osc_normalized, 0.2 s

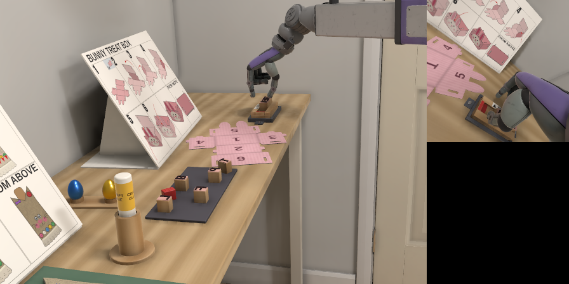R 795 -282 79, 0 0 -100, 97 24 0, 16, tips 15 23 122, 15 72 123, 6 36 85, -9 31 76, -19 32 69. Base. Camera 110 986 418, 53 -79 -31, -84 -54 -6

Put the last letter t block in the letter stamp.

[-0.096, 0.312, 0.007, -0.003, 0.000, -0.076, 0.64, 0.000, 0.000, 0.000, 0.000, 0.000, 0.000, -0.001, 0.005, 0.011, -0.001, 0.003, 0.010, 0.000, 0.000, 0.000, 0.000, 0.000, 0.000]
